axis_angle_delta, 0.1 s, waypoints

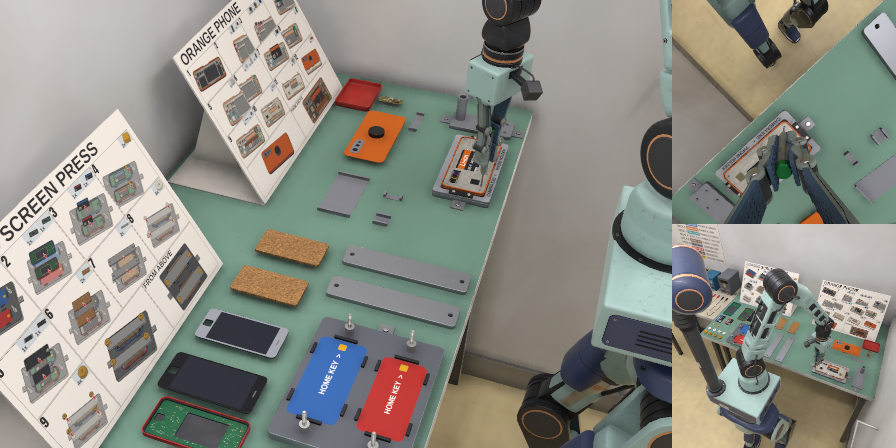R 323 -220 103, 0 0 -100, 45 89 0, 11. Base. Camera 177 984 933, 25 -72 -64, -94 -34 2

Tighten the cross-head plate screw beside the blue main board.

position: 0.1 0.1 -0.2; rotation: 0.00 0.00 1.00 31.0; gripper: 0.0
base: 0.0 0.0 0.0
